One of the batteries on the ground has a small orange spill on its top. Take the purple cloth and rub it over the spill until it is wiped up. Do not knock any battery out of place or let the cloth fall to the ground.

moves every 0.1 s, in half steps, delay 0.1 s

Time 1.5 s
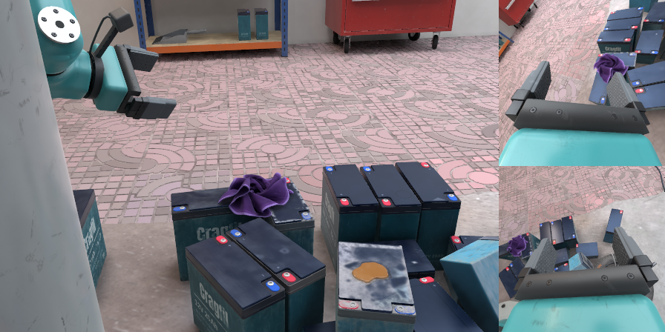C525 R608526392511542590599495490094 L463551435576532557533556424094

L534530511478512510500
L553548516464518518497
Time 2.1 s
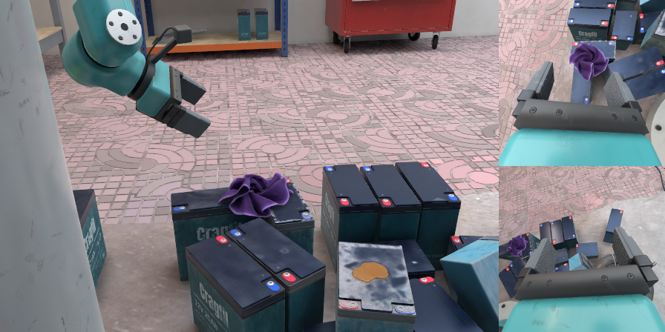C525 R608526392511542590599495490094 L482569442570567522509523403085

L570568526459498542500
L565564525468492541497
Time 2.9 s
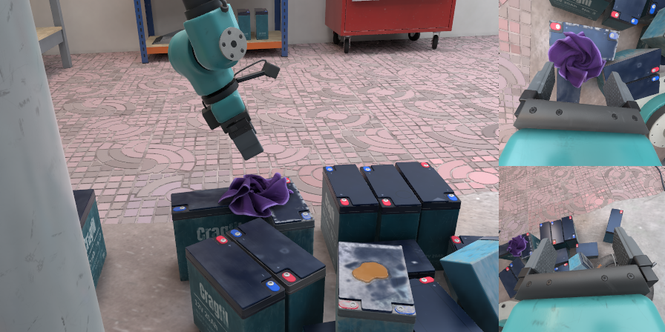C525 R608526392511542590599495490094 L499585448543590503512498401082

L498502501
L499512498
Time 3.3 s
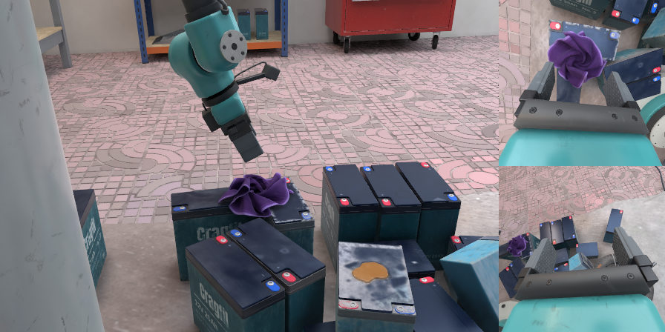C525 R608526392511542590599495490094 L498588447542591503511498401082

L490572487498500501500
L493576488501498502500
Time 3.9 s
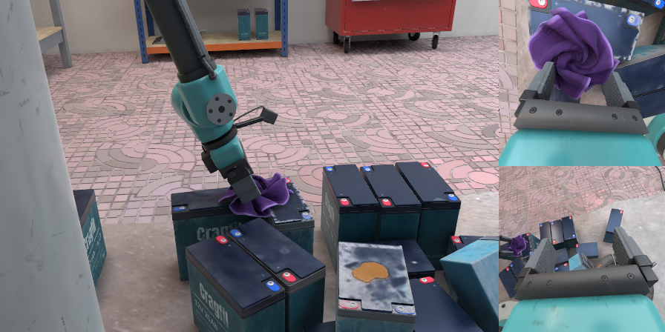C525 R608526392511542590599495490094 L497606445541591506513500401082

hold
hold
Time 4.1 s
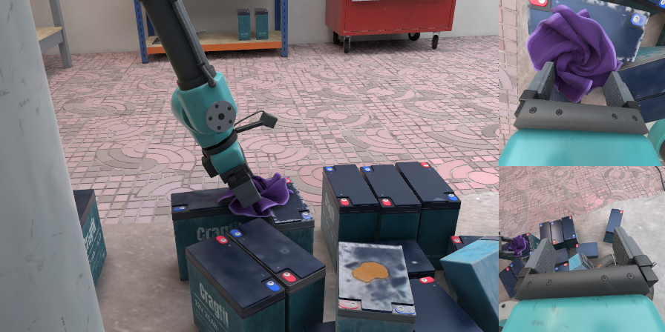C525 R608526392511542590599495490094 L497608445542591507514501401082

L500500500500500500460
L500500500500500500460
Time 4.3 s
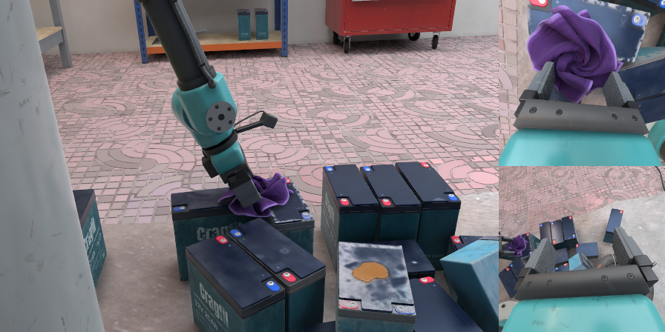C525 R608526392511542590599495490094 L497608445542591507514501401079

L500500500500500500460
L500500500500500500460
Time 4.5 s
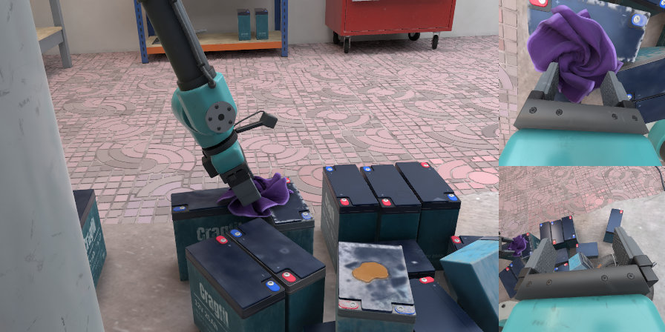C525 R608526392511542590599495490094 L497608445542591507514501401061

L500500500500500500460
L500500500500500500490
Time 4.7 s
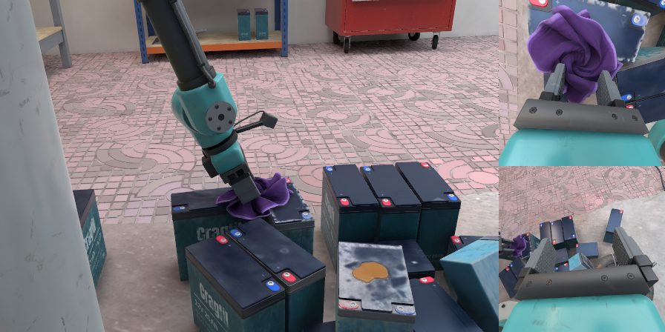C525 R608526392511542590599495490094 L497608445542591507514501401043

L500500500500500500490
L500500500500500500490
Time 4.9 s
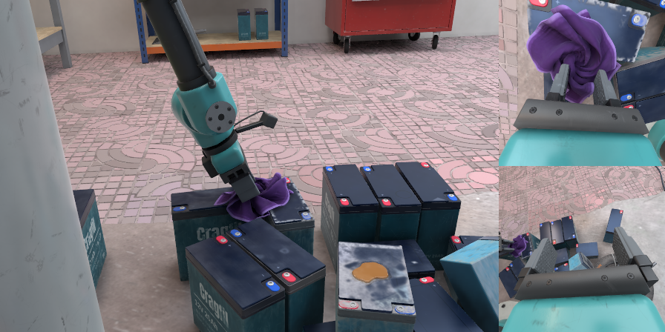C525 R608526392511542590599495490094 L497608445542591507514501401039

L500500500500500500490
L500500500500500500490
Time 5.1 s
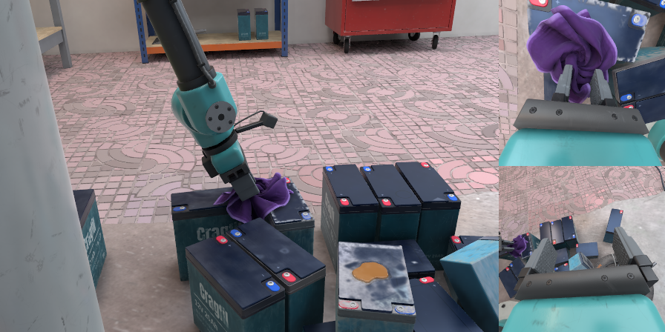C525 R608526392511542590599495490094 L497608445542591507514501401029

L500500500500500500490
L500500500500500500490
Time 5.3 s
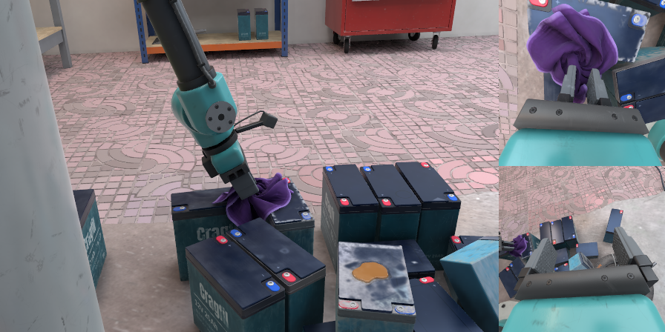C525 R608526392511542590599495490094 L497608445542591507514501401019

L500500500500500500490
L500500500500500500494
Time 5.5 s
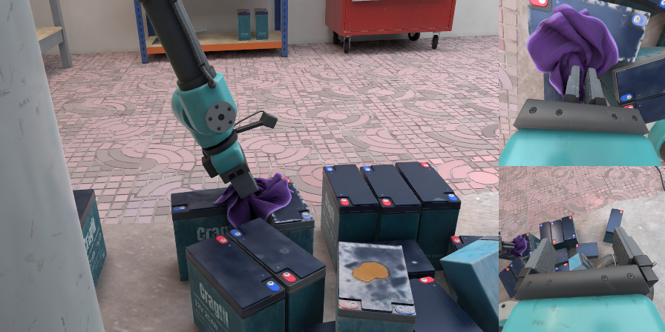C525 R608526392511542590599495490094 L497608445542591507514501401009

hold
hold
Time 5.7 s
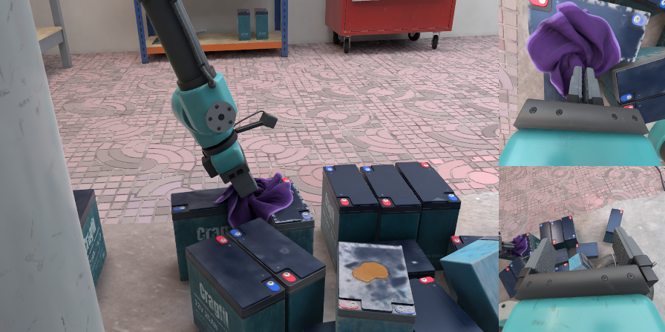C525 R608526392511542590599495490094 L497608445542591507514501401006

hold
hold
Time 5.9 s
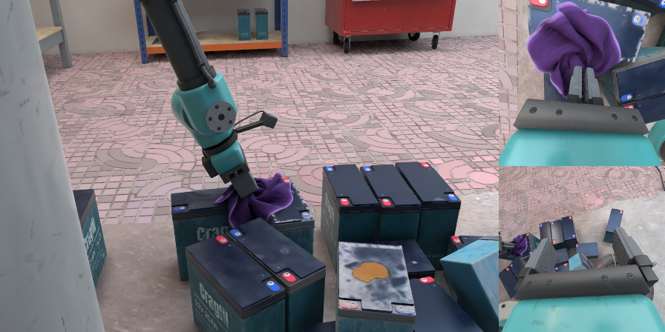C525 R608526392511542590599495490094 L497608445542591507514501401006

L499500498500500500490
hold
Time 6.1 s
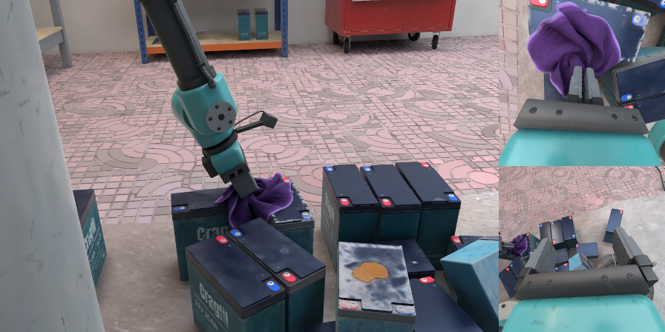C525 R608526392511542590599495490094 L497608445542591507514501401005

hold
hold
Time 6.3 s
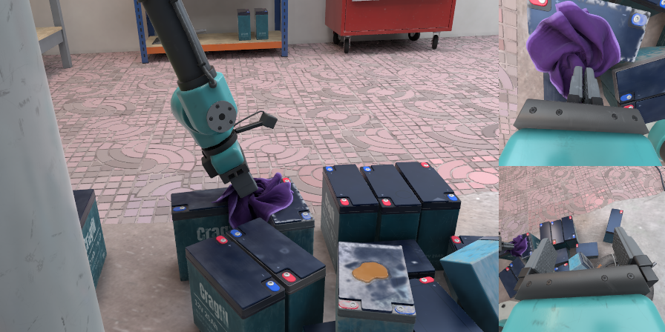C525 R608526392511542590599495490094 L497608445542591507514501401005

hold
L500488500
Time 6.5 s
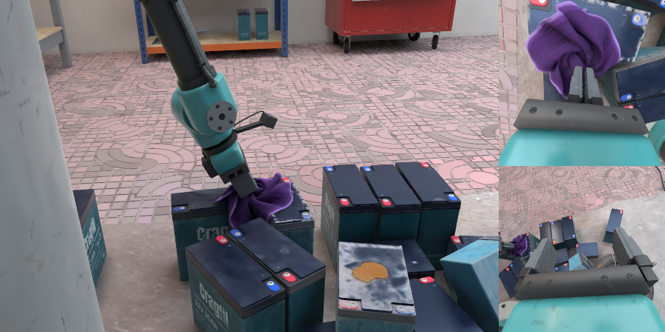C525 R608526392511542590599495490094 L497608445542591507514501401005

L500474500497502499500
L500450500
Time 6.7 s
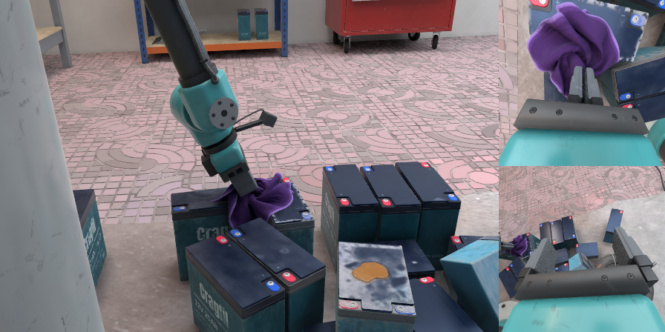C525 R608526392511542590599495490094 L497605445542591506513501401005

L501428497496504498500
L503408501497504499500
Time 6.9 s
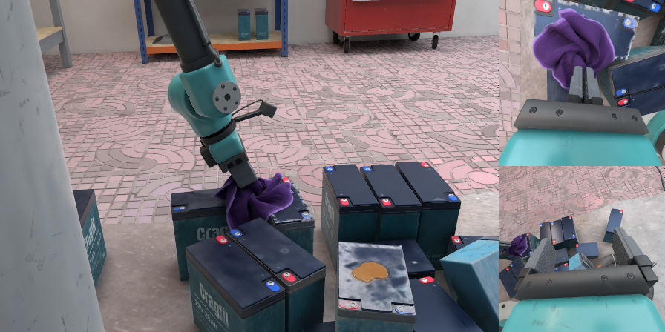C525 R608526392511542590599495490094 L497598445543590505512500401005

L501402497
L505398493500500500500
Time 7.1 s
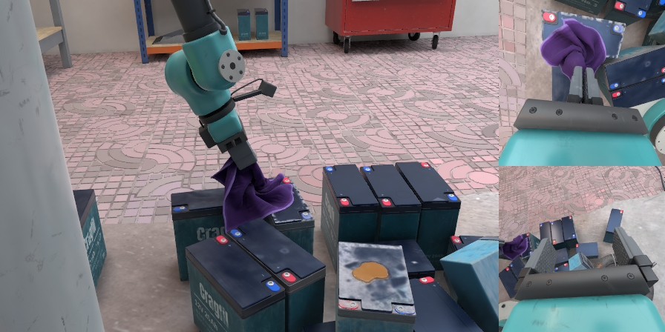C525 R608526392511542590599495490094 L497588445543590505511500401005

L509396488501498502500
L513402479502494503500
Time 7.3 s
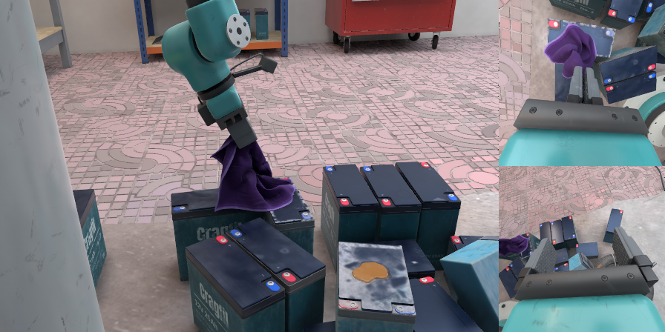C525 R608526392511542590599495490094 L498576444542590506512501401005

L519406473502490503500
L522416469502488503500
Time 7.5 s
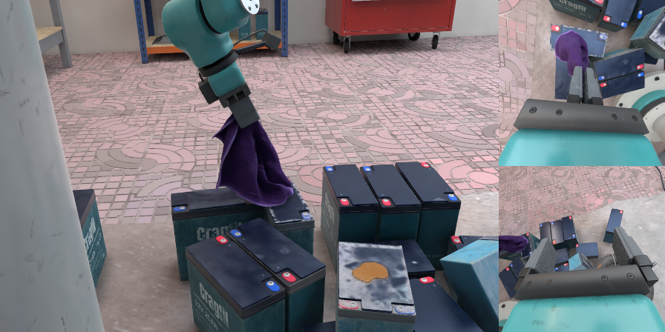C525 R608526392511542590599495490094 L499566441541591509516502401005

L520426470502488503500
L515450478502492503500
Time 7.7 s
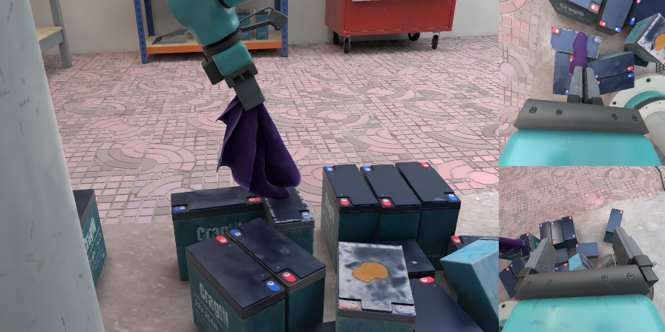C525 R608526392511542590599495490094 L501558438539591511520503402005

L509468488501496502500
L503486494
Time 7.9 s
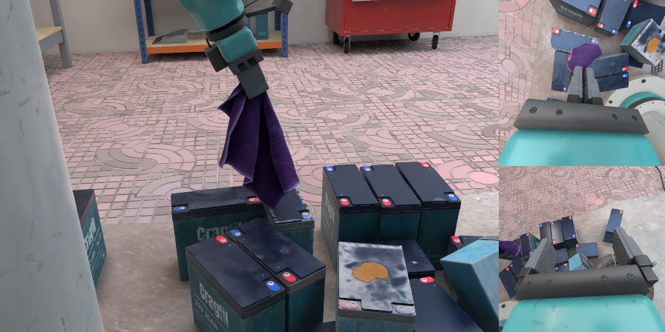C525 R608526392511542590599495490094 L503554436538592512522504403005

L501496497500498500500
L500500500
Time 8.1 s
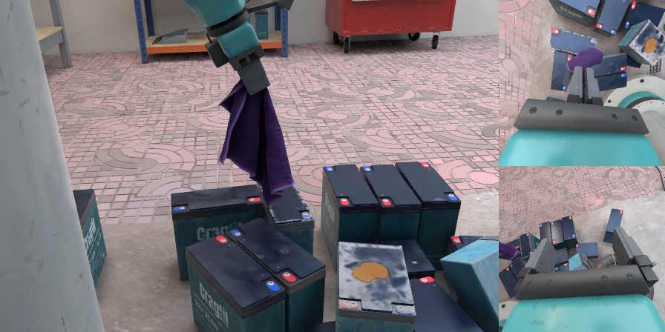C525 R608526392511542590599495490094 L503554436538592513522504403005

hold
hold
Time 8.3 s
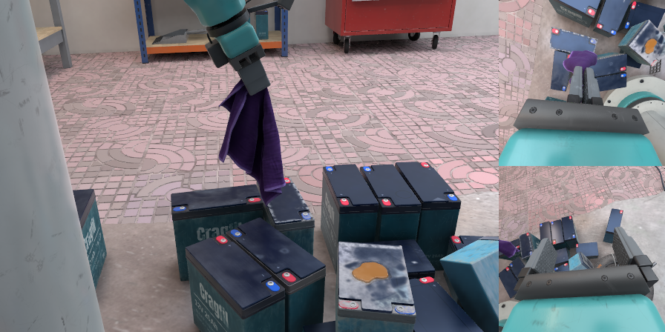C525 R608526392511542590599495490094 L503554436538592513523504403005

hold
hold
